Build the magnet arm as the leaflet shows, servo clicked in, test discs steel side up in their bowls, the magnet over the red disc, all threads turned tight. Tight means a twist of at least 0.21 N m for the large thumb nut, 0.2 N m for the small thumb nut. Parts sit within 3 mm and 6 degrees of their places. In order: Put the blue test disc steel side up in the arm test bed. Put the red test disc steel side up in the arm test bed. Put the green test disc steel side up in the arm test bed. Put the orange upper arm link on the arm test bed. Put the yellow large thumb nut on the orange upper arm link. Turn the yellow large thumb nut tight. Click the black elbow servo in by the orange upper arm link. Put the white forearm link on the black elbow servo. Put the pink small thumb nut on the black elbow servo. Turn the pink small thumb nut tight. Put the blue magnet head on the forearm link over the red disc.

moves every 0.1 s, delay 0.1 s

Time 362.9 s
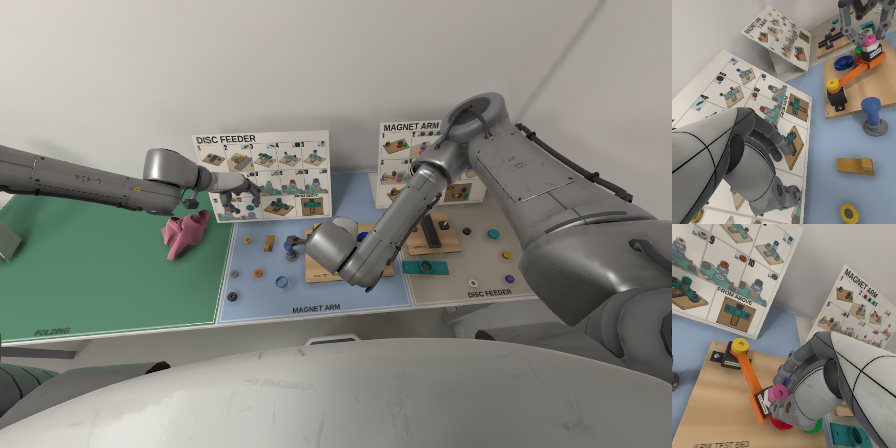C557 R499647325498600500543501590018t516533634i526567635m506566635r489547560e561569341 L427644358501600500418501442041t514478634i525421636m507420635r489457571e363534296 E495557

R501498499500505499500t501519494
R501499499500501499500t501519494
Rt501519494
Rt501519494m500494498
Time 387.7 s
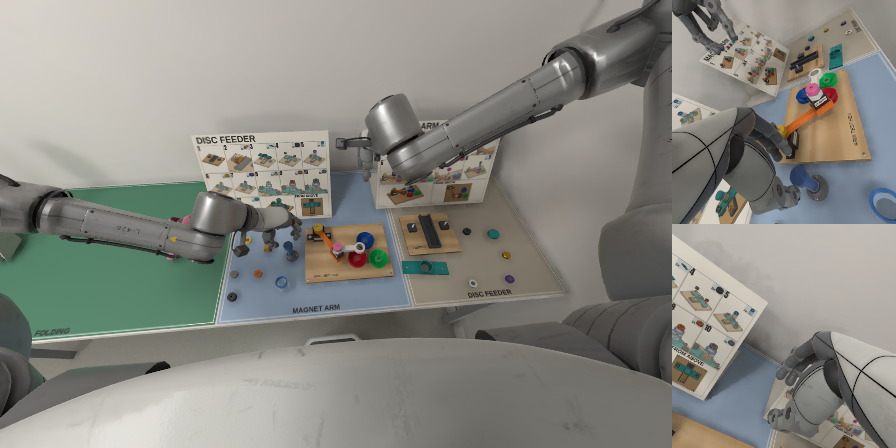C557 R517612365500600500500500600040t514523634i525579636m507579635r489543571e598524329 L460648330500600500418500443041t514478634i525421636m507420635r489457571e363558296 E495557

R500499499
R499499499
hold
hold
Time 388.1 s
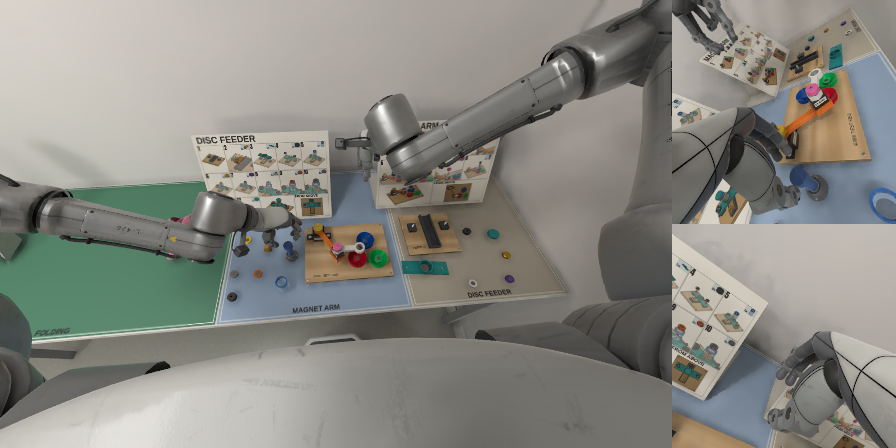C557 R516612365500600500500500600040t514523634i525579636m507579635r489543571e598524330 L460648330500600500418500443041t514478634i525421636m507420635r489457571e363558297 E495557

hold
L501507500
L501515500
L501516500
L500514499
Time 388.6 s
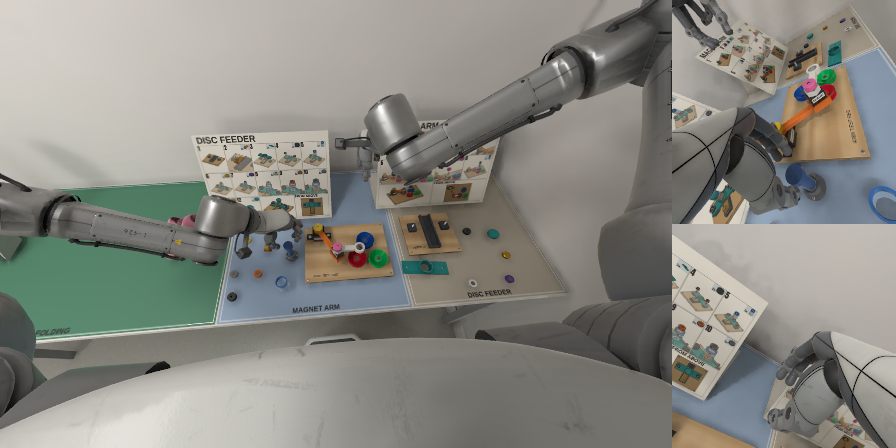C557 R516612365500600501500499600040t514523634i525579636m507579635r489543571e598524330 L460652331500600500418499443041t514478634i525421636m507420635r489457571e363561297 E495557

L500511499
L500508499
hold
L500501499501500500500
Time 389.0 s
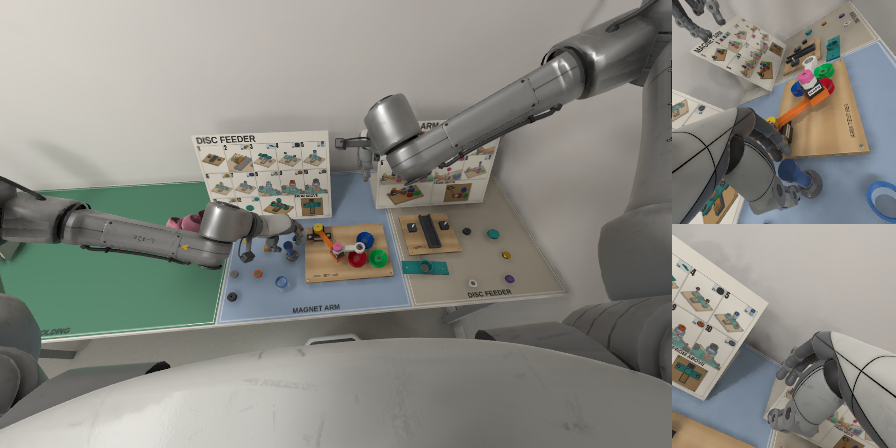C557 R516612365500600501500499600040t514523634i525579636m507579635r489543571e598524330 L460657331500600500418500443041t514478634i525421636m507420635r489457571e364566296 E495557

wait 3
L501499499
Lt500497500i500505500m500504500
Lt501495500i500506500m500505500
Li500506500m500505500
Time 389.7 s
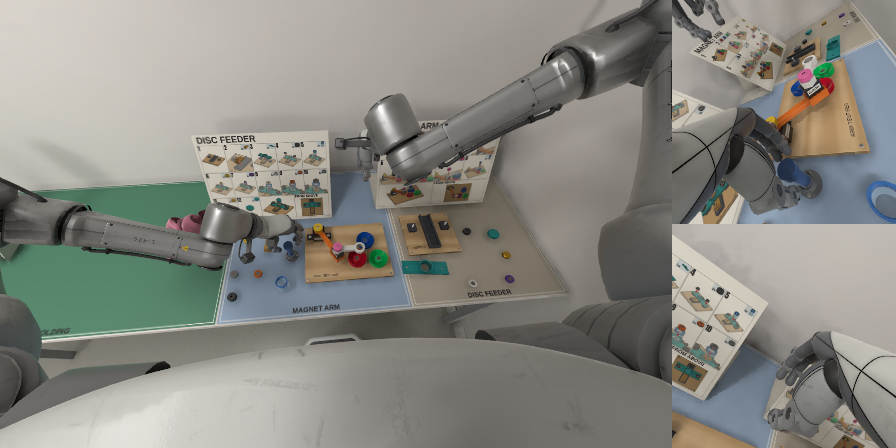C557 R516612365500600501501499600040t514523634i525579636m507579635r489543571e598524330 L460657331500600501418500443040t514478634i525422636m507421635r489457571e364566296 E495557

Lt501496500i500506500m500505500
Lt500497501i500506500m500505500
Lt500497501i500506500m500505500
Lt501496500i500506500m500505500
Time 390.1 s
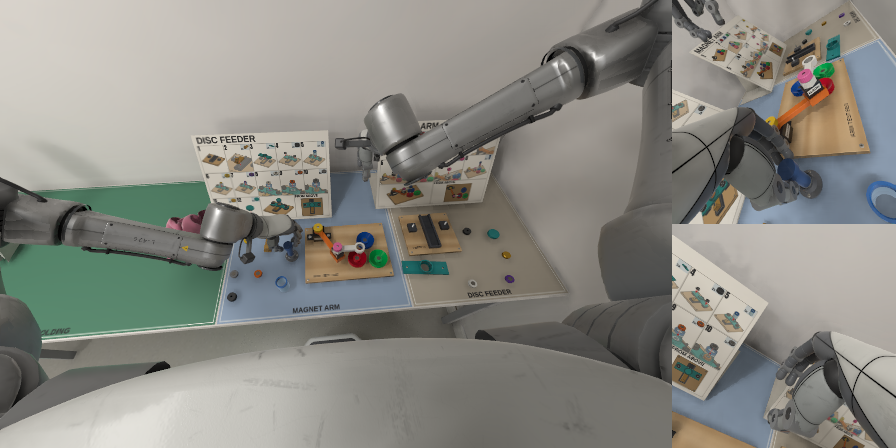C557 R516612365500600501500499600040t514523634i525579636m507579635r489543571e598524330 L460657331500600501418500443027t515472634i525430636m507428635r489457571e364566296 E495557

Lt500499500i500501500m500505500
Li500501499m500505500
Lt501493498i499506498m500502499
Lt502482495i499511497m500505497r500500497
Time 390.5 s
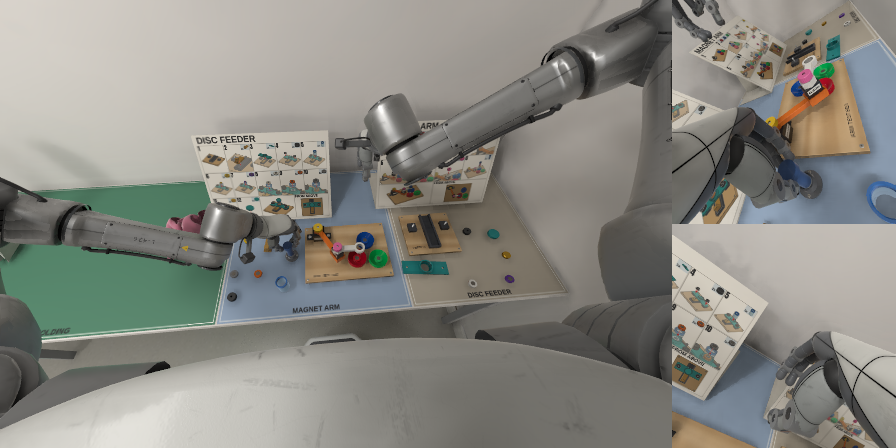C557 R516612365500600501500499600040t514523634i525579636m507579635r489543571e598524330 L460657331500600501418500443023t515472635i526432636m507433636r489457571e364566296 E495557

Lt503475493i498513497m499508496
Lt502477493r500500497
Lt502478494i498513496r500500497
Lt502479493r500500497
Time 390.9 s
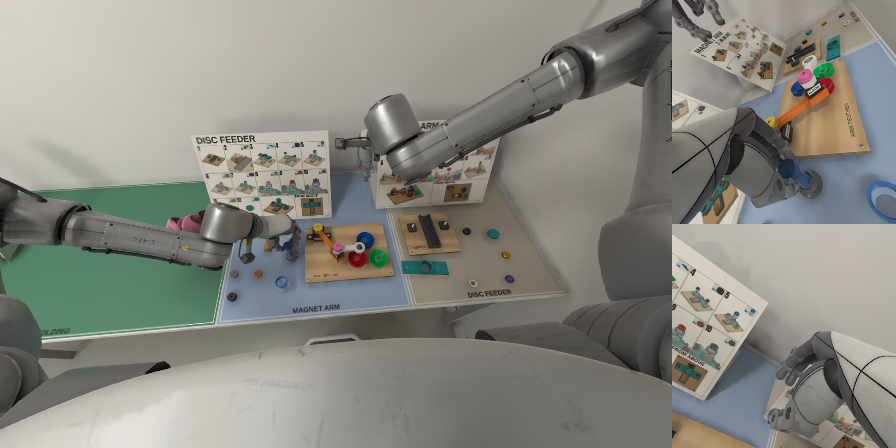C557 R516612365500600501500500600040t514523634i525579636m507579635r489543571e598524330 L460657331500600501418500443020t515469634i526433636m506433635r489457568e364566296 E495557

Lt502479493r500500497
Lt502479494r500499497
Lt502479494r500499497
Lt502479494r500499497
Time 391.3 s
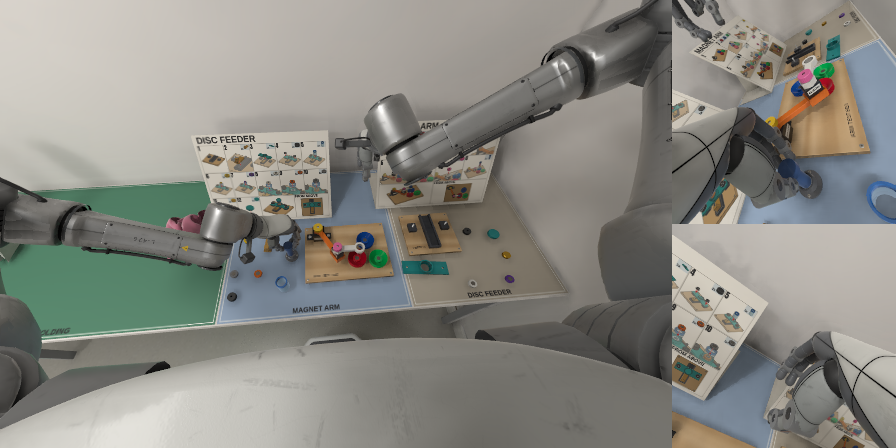C557 R516612365500600501500499600040t514523634i525579636m507579635r489543571e598524330 L460657331500600501418500443019t515469634i527433636m506433635r489456565e364566296 E495557

L499499499t502479494r500499497
Lt502479494
Lt502479494r500499499
Lt502479494r500498499
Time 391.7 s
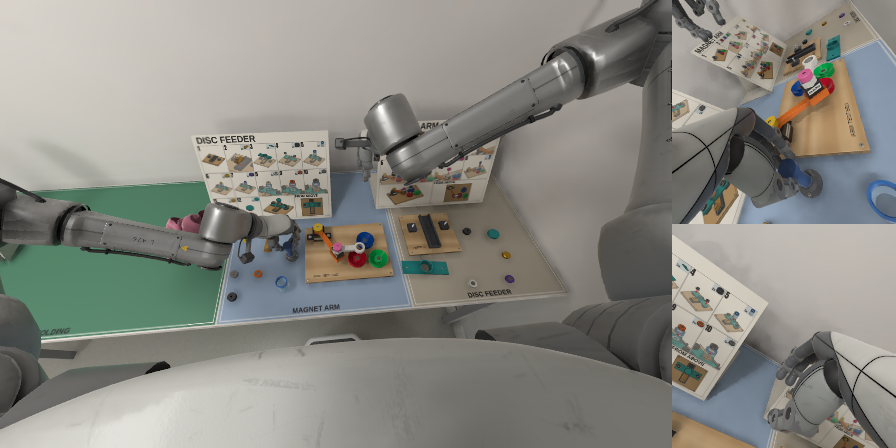C557 R516612365500600500500500600040t514523634i525579636m507579635r489543571e598524330 L460657331500600501418500443020t515469634i527433636m506433635r489455561e363566296 E495557

Lt502479493i497514495
Lt502478493m500508496
L500493499t502477493i496515495
L501486499t502476493
L502479498t502476493m500509497
L504474499500499500500t502476492
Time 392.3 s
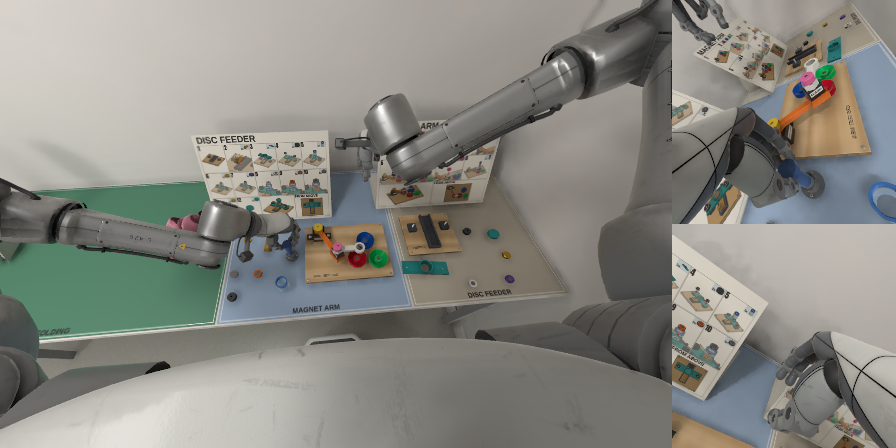C557 R516612365500600500500500600040t514523634i525579636m507579635r489543571e598524330 L460654331500600501418500443020t515469634i526433636m506434635r489453560e363564296 E495557

L513469503500497500500t502476492
L525468507500496500500t502476492e518481523
L537473511500495500500t502476492
L545479513500494500500t502474491i497517494m500510495
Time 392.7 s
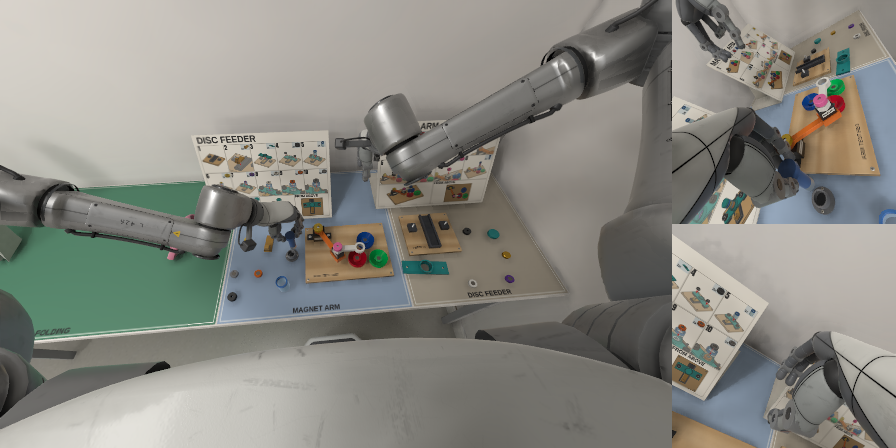C557 R516611365500600501500499600040t514523634i525579636m507579635r489543571e598524330 L466642333500600501420501440019t515469634i526433636m507434635r489453560e366556301 E495557

L549483512500494500500t502472490i497518493m500511495
L550485509500495500500t502471490e544500535
L550485501501495500500t502471489
L549484493501494500500t502471489
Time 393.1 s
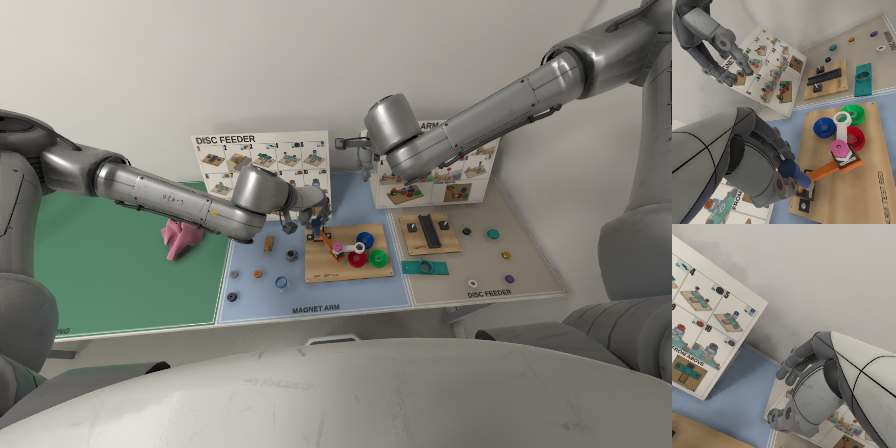C557 R516611365500600500501500600040t514523634i525579636m507579635r489543571e598524329 L486634338500600500425500433019t515469634i526433636m507434635r489453560e383556315 E495557

L545483483501494500500t502471489
L540484477501495500500t502471489e545501520
L533488476500496500500t502471490
L526492479500496500500t502471490
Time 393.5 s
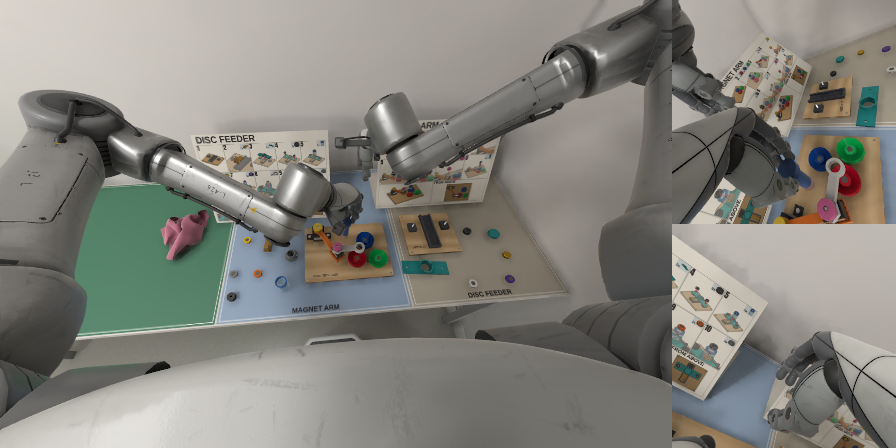C557 R516611365500600500501500600040t514523634i525579636m507579635r489543571e598524329 L506627332500600500432500427019t515469634i526433636m507434635r489453560e402557326 E495557

L516500486t502471489
L508506492500499500500t502471489
L503505496500499500500t502474491i497516494m499509496
Lt501479494i498514495m499507497
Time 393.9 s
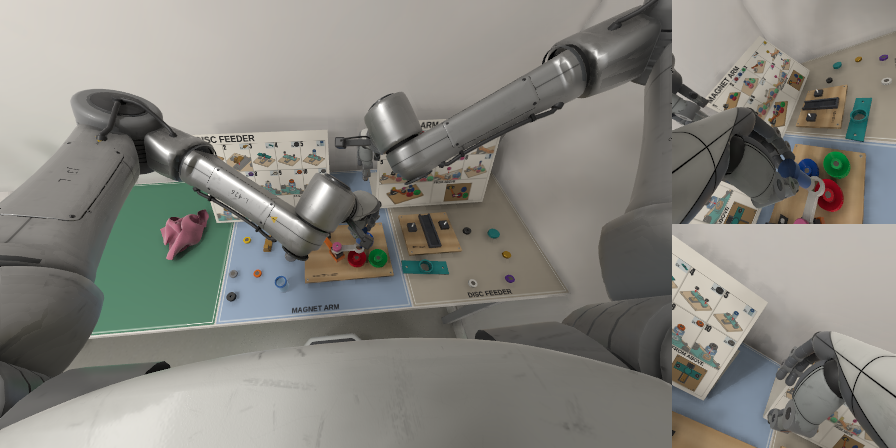C557 R516611365499600500500500600040t514523634i525579636m507579635r489543571e597524329 L514627326500600500435500424019t515469634i526433636m507434635r489453560e412560329 E495557

Lt501480494
Lt501479494
Lt501479493
Lt501479493
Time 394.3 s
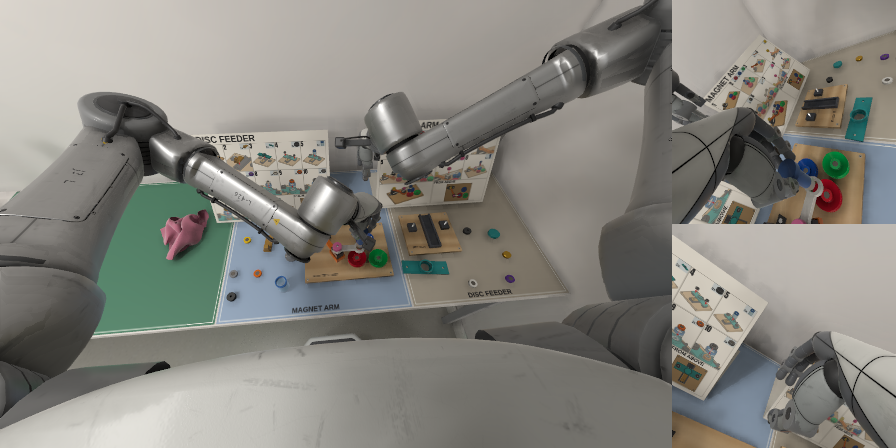C557 R516611365499600501500499600040t514523634i525579636m507579635r489543571e598524329 L514627326500600500435500424020t515470634i527433636m506434635r489453560e413560329 E495557

Lt501479493
L498499499t501479493
Lt501479493
Lt501479494
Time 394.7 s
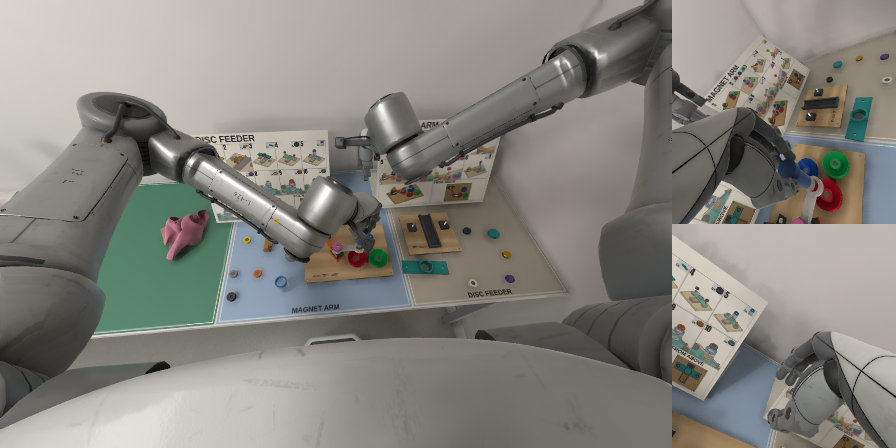C557 R516611365499600500500500600040t514523634i525579636m507579635r489543571e598524329 L514627326500600500435500424019t515470634i527433636m506434635r489453560e413560329 E495557

Lt501479494
Lt501479494
L500502499t501479493
L500506500t501479493
L500509500t501479493
L500509500501500499500t501479494
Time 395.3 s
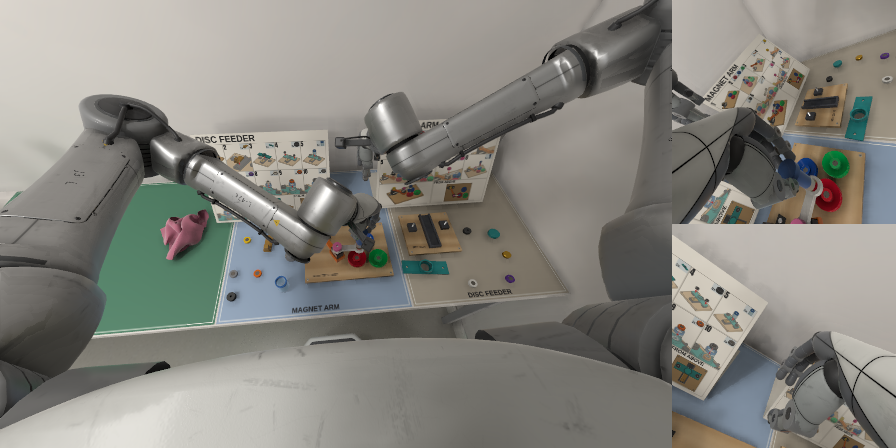C557 R516611365499600501500499600040t514523634i525579636m507579635r489543571e598524329 L514629326500600500435500424019t515470634i527433636m506434635r489453560e413562329 E495557

L500507499t501479494
L499504499t501479494
L499502499t501479494
Lt501479494
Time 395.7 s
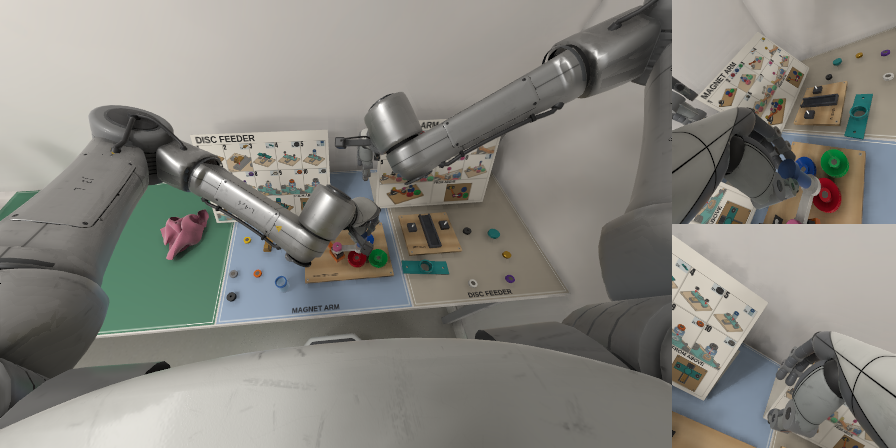C557 R516611365499600500500500600040t514523634i525579636m507579635r489543571e598524329 L514632326500600501435501424020t515470634i527434636m506434635r489453560e413565329 E495557

Lt501479493
Lt501479493
Lt501479493
L499502499t501479494
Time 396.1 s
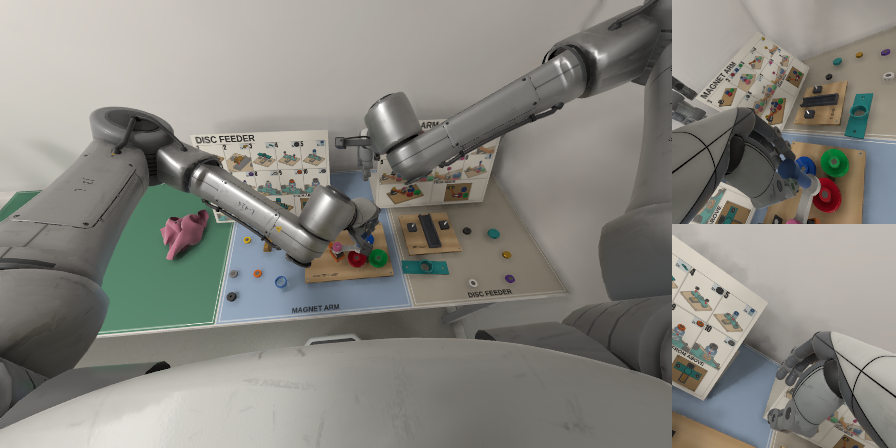C557 R516611365499600500500500600040t514523634i525579636m507579635r489543571e598524329 L514633326500600501435501424019t515470634i527434636m506434635r489453560e413565328 E495557

L499506499t501479494i496514495
L500512499t501479494
L500516499t501479494i497514495e501509498
L499518499t501479494
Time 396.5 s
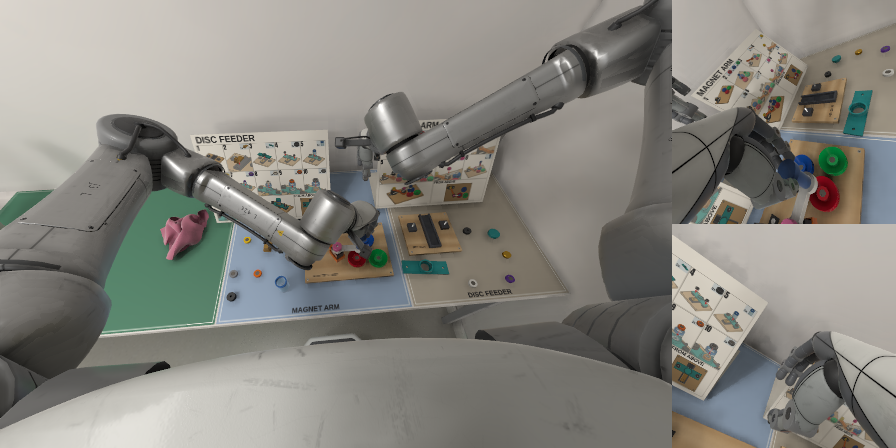C557 R516611365499600501500499600040t514523634i525579636m507579635r489543571e598524329 L515637326500600501435501424020t515470634i525433636m506434635r489453560e413568328 E495557

L499519499t501478494
L499517499t501478494
L500513498t501479494
L499510499t501479493
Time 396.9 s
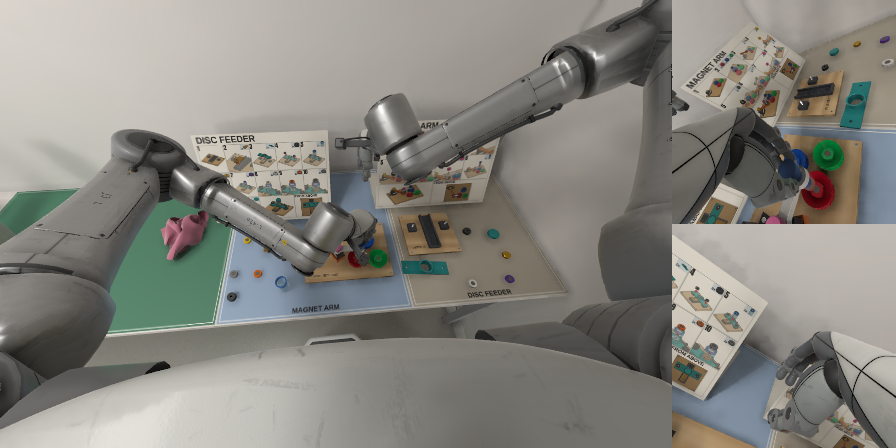C557 R516611365499600500500500600040t514523634i525579636m507579635r489543571e598524329 L514645326500600501435501424020t515470634i526433636m506434635r489453560e413574327 E495557

L499507499t500479493
L499504499t500479494
Lt500479494
Lt500479494
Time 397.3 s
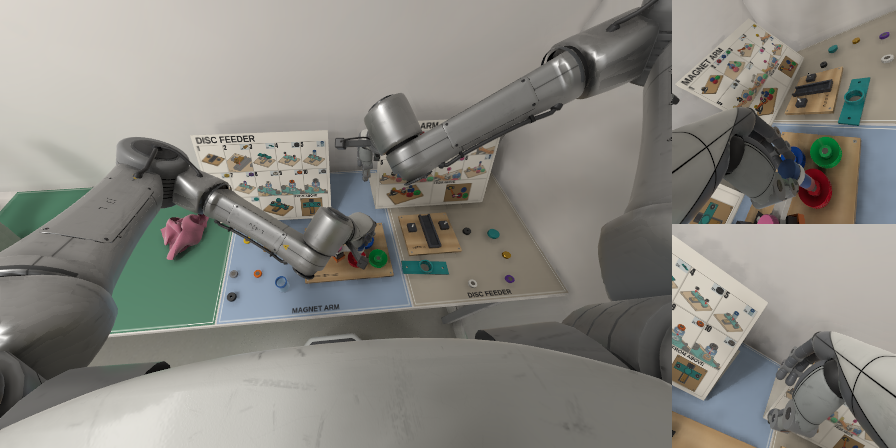C557 R516611365499600501500500600040t514523634i525579636m507579635r489543571e598524329 L514648326500600501435501424020t515470634i526433636m506434635r489453560e413577326 E495557

Lt500479494m501506498
Lt500479494
Lt500489498i498507498m500503499
Lt500499500i499500500m499500500
Lt500501500i500499500
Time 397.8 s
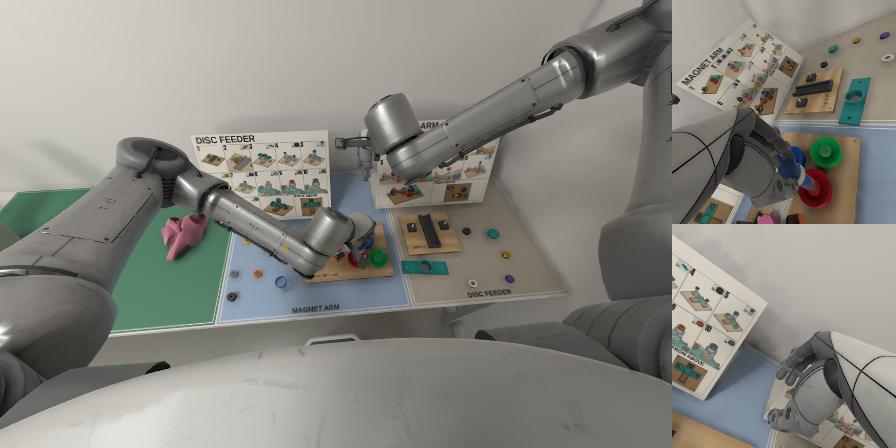C557 R516611365499600501500499600040t514523634i525579636m507579635r489543571e598524329 L514648326500600501435501424020t515470634i526433636m507434635r489453560e413577326 E495557

Lm500499500
Lt500500499i500499500
Lt500501500m500498500
Lt499504500i500495500m500494500r500500501
Lt499508500i500488499m500490500r500502505
